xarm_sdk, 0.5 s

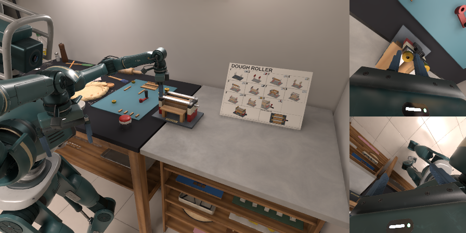R 199 -120 1133, 0 -1 -100, -84 -54 1, 110. L 462 435 1042, 1 1 -100, 4 100 1, 33. Base. Camera 510 -673 1573, 2 85 -52, 100 -2 0
right.set_servo_cartesian([199.2, -120.4, 1133.1, 179.7, -0.2, -57.6])
right.set_gripper_position(850)
left.set_servo_cartesian([461.9, 434.9, 1041.9, 179.5, 0.6, 177.8])
left.set_gripper_position(255)
base.move(0.0, 0.0, 0.0)

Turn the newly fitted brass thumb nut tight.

right.set_servo_cartesian([199.3, -120.4, 1133.0, 179.7, -0.2, -57.6])
left.set_servo_cartesian([462.0, 435.1, 1041.8, 179.2, 0.5, 200.7])
left.set_gripper_position(277)
base.move(0.0, -0.1, 0.0)
